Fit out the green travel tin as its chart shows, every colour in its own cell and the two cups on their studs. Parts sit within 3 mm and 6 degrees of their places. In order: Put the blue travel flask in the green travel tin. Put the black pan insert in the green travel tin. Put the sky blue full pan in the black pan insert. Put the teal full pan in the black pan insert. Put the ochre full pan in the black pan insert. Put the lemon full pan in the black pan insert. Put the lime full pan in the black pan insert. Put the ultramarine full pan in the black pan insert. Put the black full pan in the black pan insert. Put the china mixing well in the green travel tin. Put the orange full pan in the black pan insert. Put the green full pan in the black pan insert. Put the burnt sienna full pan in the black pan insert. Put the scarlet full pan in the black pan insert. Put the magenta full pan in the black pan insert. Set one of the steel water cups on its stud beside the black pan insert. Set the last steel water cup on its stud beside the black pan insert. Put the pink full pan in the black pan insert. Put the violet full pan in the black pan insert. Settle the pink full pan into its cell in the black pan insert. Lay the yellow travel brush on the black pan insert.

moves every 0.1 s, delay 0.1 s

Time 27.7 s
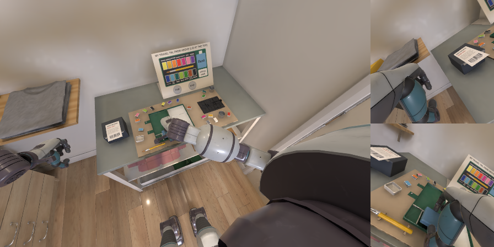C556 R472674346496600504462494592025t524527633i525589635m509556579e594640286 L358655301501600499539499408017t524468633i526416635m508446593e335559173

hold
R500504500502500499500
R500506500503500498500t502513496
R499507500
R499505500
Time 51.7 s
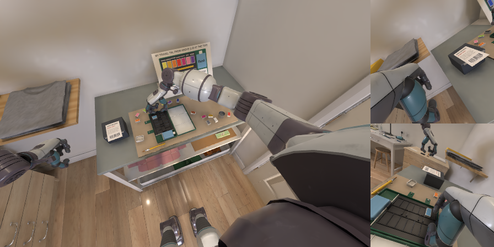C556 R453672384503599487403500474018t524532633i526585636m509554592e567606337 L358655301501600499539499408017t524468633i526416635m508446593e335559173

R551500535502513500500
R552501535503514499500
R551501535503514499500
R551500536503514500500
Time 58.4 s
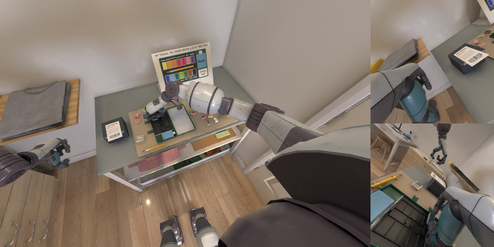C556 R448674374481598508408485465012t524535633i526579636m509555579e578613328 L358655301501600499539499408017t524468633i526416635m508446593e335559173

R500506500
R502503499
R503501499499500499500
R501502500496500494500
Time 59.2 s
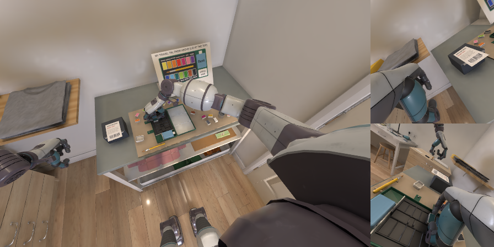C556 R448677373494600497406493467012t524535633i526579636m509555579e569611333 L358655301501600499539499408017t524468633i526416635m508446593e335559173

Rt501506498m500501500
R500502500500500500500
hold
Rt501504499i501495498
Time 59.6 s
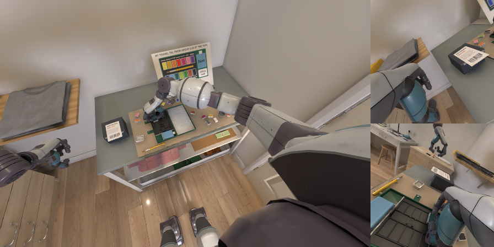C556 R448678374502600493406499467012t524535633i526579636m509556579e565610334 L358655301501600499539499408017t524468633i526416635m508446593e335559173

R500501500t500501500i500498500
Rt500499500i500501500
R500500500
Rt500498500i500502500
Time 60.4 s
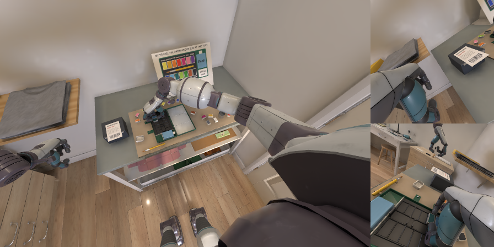C556 R448678374501600493406499467017t524532633i526582636m509556579e566610334 L358655301501600499539499408017t524468633i526416635m508446593e335559173

R500495500t500501500i499501499m500498509
R503490500500501500500m500498509
R512487501500507499500m500499508
R523488502500514499500m500500506
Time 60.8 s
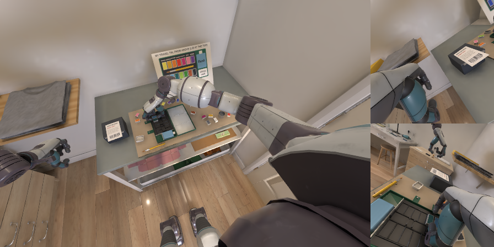C557 R449675374501600493405499469016t524532633i525584635m509554588e567609334 L358655301501600499539499408017t524468633i526416635m508446593e335559173

R537491503500522499500
R548494504500529499500e562494483
R556498505501534499500
R559500505501536499500
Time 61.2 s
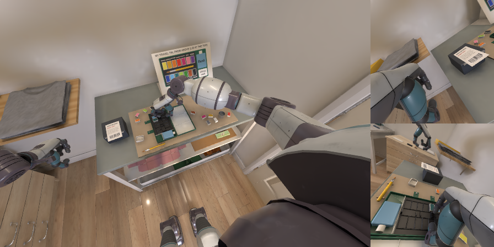C557 R462672375501600492400501497016t524533633i525584635m509554592e586607330 L358655301501600499539499408017t524468633i526416635m508446593e335559173

R560501504501537499500
R560501505502537499500
R560501505502537499500
R560501505502537498500
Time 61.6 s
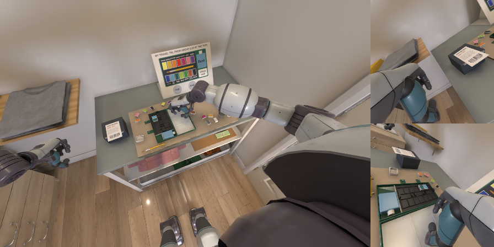C556 R490671378499600495416502554016t524533633i525584635m509554592e611604318 L358655301501600500539499408017t524468633i526416635m508446593e335559173

R560501505502537498500
R560501505503538498500
R561502505503538497500
R560503505503537497500
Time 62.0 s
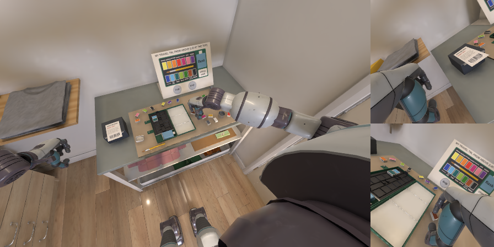C556 R515671380498600498455500590016t524533633i525584635m509554592e627603303 L358655301501600500539499408017t524468633i526416635m508446593e335559173

R555505505503534498500
R548508505502530497500e509502484
R533510503501521497500e503503491
R518511502501512498500e499505495
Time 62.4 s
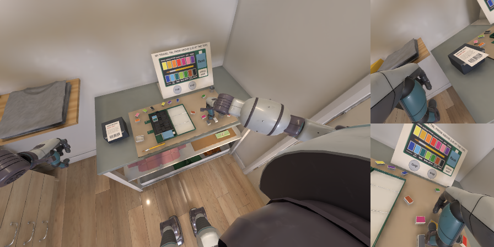C556 R535672382499600502496498600016t524533633i525584635m509554592e635603293 L358655301501600499539499408017t524468633i526416635m508446593e335559174

R507510500
hold
hold
R500501500
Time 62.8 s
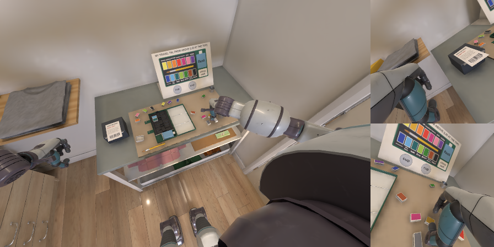C556 R540675382500600503506497600016t524533633i525584635m509554592e635604292 L358655301501600499539499408017t524468633i526416635m508446593e335559173

hold
R500501500
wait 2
R500504500t500503501i500496500
R500507500t500504501i501495500
R500508500t500504500
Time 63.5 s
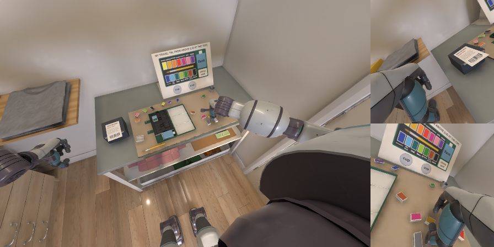C556 R540676383500600503506497600016t524533633i525583635m509554592e634605292 L358655301501600499539499408017t524468633i526416635m508446593e335559173

R500506500t500500499i500499499
R500504500t500502499i500498499m500500498
Rt500499500i500499500m500500501
Rt500499500m500500501
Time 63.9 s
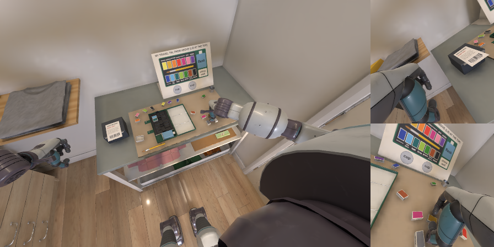C556 R540679382501600503506497600011t524536633i526579635m509554592e634606291 L358655301501600499539499408017t524468633i526416635m508446593e335559173

Rt500501500i500498500m500500499
Ri500499500m500501500
Rt500504500i500496500
Rt500504500i500496500m500500501
Rt500504500i501495500
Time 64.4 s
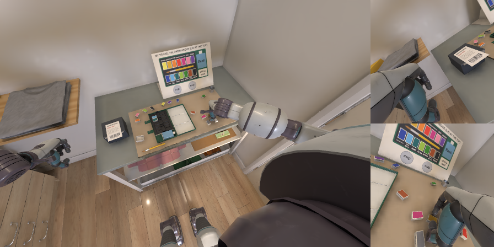C556 R540679383501600503506497600007t524538633i526576635m509555592e634606291 L358655301501600499539499408017t524468633i526416635m508446593e335559173

Ri501495500
Rt500499500i500499500
Rt500501499i500498499m500500499
Rt501504498i501496497m500500496
hold
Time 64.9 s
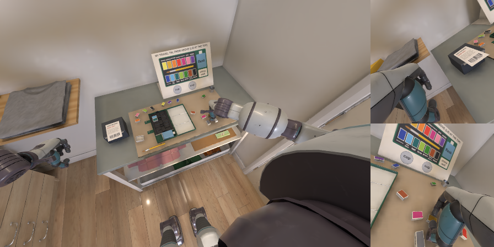C556 R540679383500600503506497600004t524539633i527573636m509554592e634606291 L358656301501600499539499408017t524468633i526416635m508446593e335559173

R500495499t501506498i501494497m500500496
R498489500m500500496
R491482501500499499500m500500496
R481479501499497498500i501495498m500500496
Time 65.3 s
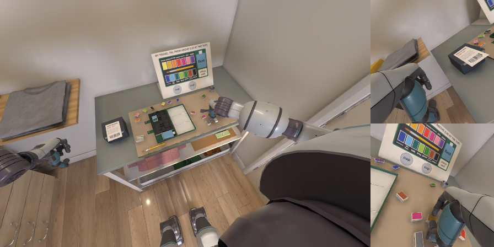C556 R540677382500600503506497600004t524539633i527573635m509554587e634605292 L358655301501600499539499408017t524468633i526416635m508446593e335559173

R465481501498495498500
R451487501498493497500m500500496e467518524
R442494501498491496500e458522527
R439497502497491496500m500500496e452523528
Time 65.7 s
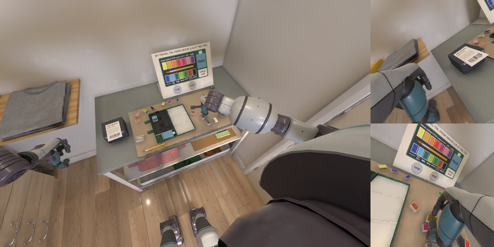C556 R524669383504600501498499600004t524539633i527573635m509554582e626610298 L358655301501600499539499408017t524468633i526416635m508446593e335559173

R437498502497491496500e449522527
R437499501497491497500m500501498e448518526
R438499501497491497500e447514525
R438499501497490497500e446511524
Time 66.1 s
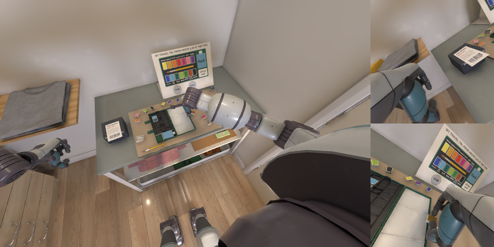C557 R501669383509600498487503599004t524539633i527573635m509555579e605618309 L358655301501600499539499408017t524468633i526416635m508446593e335559173

R438500501497490497500e445508522
R439501502497491497500e445506520
R444503502498492497500e449503517
R452506500498493498500e456502513
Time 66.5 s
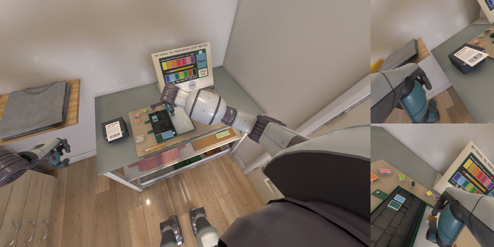C556 R473669384515599494472510596005t524539633i527573635m509555579e582622319 L358655301500600499539499408017t524468633i526416635m508446593e335559173

R468508500499495499500
R483510500499497500500
R495508500
hold
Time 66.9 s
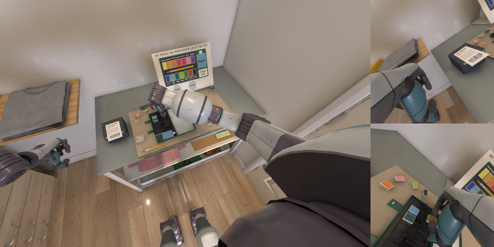C556 R461673383518598493467513593005t524539633i527573635m509555579e568623322 L358656301501600499539499408017t524468633i526416635m508446593e335559173

R500500500
hold
hold
R501504501498501504500
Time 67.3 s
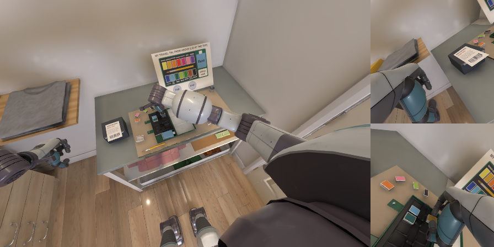C556 R461673383518598493467513593005t524539633i527573635m509555579e568623322 L358655301501600499539499408017t524468633i526416635m508446593e335559173

R502508501496502507500
R502509501496502506500
R500506500
R498503501
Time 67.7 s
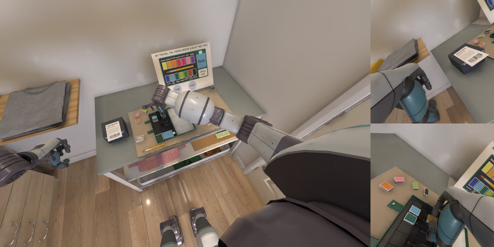C556 R461676383511599488468514593005t524539633i527573635m509555579e569625320 L358655301501600499539499408017t524468633i526416635m508446593e335559173

R497502501501500501500
R499502500504501506500
R502504499506501511500
R504505498507501513500
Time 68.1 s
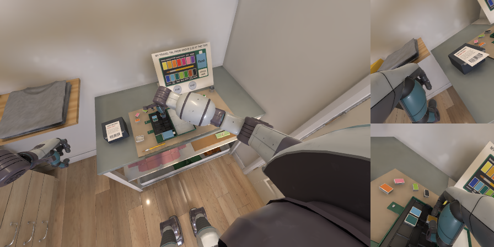C556 R460677384505600492468510594005t524539633i527573635m509555579e571626319 L358656301501600499539499408017t524468633i526416635m508446593e336559173

R504504498506500511500
R502502499503500507500
hold
hold
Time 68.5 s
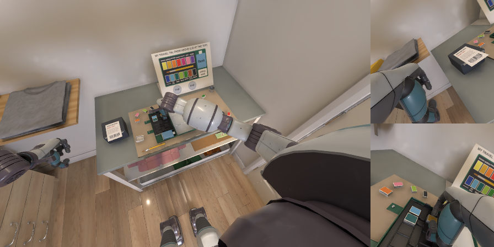C556 R460678384493600498467500594005t524539633i527573635m509555579e578629313 L358655301501600499539499408017t524468633i526416635m508446593e335559173

hold
Rt501505498i501496498
Rt500502499i500499499
Rt500499500i500501500
hold
R500500500t500498500i500501500
Rt500498500i500502500
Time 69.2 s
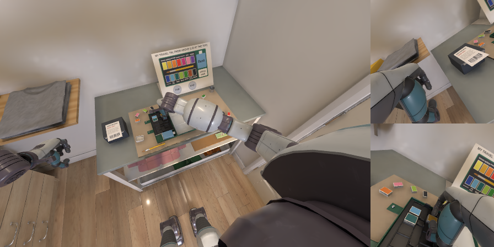C556 R460678383492600498467500594006t524539633i527574635m509555579e579629312 L358655301501600499539499408017t524468633i526416635m508446593e335559173

Rt500496500i499503500
Rt500494501i499508500m500499506
Rt500493500i499509500m500498509
Rt500496500i499507500m500499511
Rt500499500m500500508
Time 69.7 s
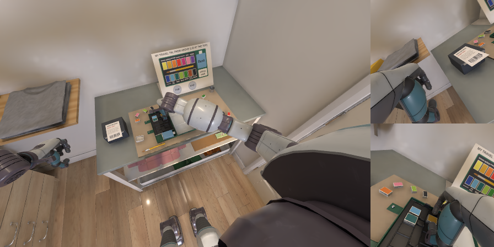C556 R460678384492600498467499594015t524533633i526581635m509554584e579629312 L358655301501600499539499408017t524468633i526416635m508446593e335559173

Rm500501505
R500499500
R500495500
R500491502500501500500m500500501
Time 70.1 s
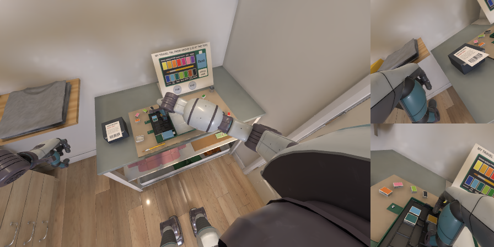C556 R460678383492600498467499594017t524532633i526584635m509554592e579629312 L358655301501600499539499408017t524468633i526416635m508446593e335559173

R499488510500507499500
R499489519500515498500e479499509
R498492530500523496500
R497497538500528495500
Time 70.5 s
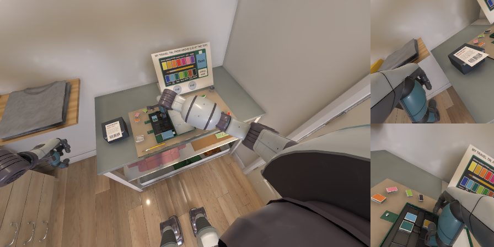C556 R460674388493600499477500597017t524532633i526584635m509554593e575628314 L358655301501600499539499408017t524468633i526416635m508446593e335559174

R497500540500530495500
R497504537501528495500
R498507527501520496500
R499510514501511497500
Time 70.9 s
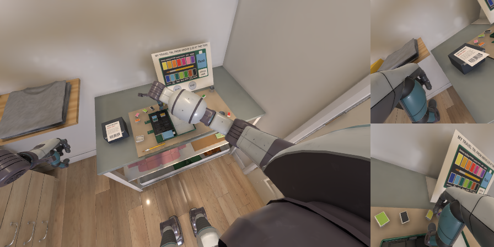C557 R460673403498600499517501599017t524532633i525584635m509554593e556628318 L358655301501600499539499408017t524468633i526416635m508446593e335559173

R501507506501505498500
hold
hold
R500501500501500500500
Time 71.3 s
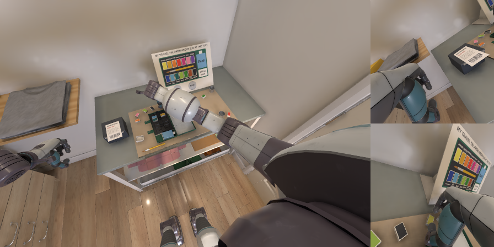C556 R459676407500600500527500596017t524532633i525584635m509554593e549628319 L358655301501600499539499408017t524468633i526416635m508446593e335559173

hold
hold
R500503501500501500500
R500507501
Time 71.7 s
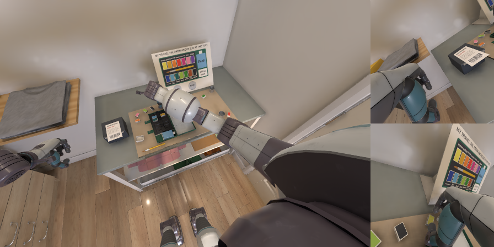C556 R459676407500600501527499596017t524532633i525584635m509554593e550628319 L358655301501600499539499408017t524468633i526416635m508446593e335559173

R500509500500501500500e499500501
R500507500
R500504500
hold
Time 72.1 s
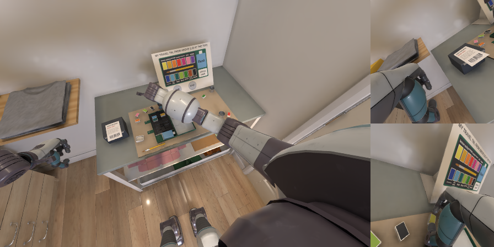C556 R459679407500600501529499596017t524532633i525584635m509554593e549628319 L358655301501600499539499408017t524468633i526416635m508446593e335559173

hold
hold
Rt500504500i500496500
Rt500505500i501495500
Ri501495500
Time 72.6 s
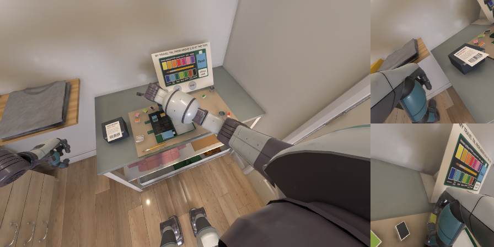C556 R459680407500600501529499596015t524534633i526583635m509554593e549628319 L358655301501600499539499408017t524468633i526416635m508446593e335559173

Rt500499500i500498500
Rt500499499i500498499
Rt500501498i500497498m500500497
R500497500m500499496
R500492500t501504499i501497499
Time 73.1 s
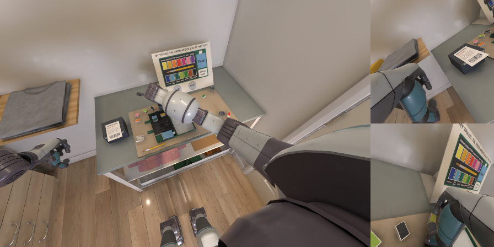C556 R459680407500600501529499596013t524534633i526580635m509554592e549628319 L358655301501600499539499408017t524468633i526416635m508446593e335559173

R500486499500496500500m500500496
R500482496501488501500i501496499m500500496
R500482494501480502500t500505499i500495499m500500496
R500487492501473502500t500506498i500494498m500500496e537493504
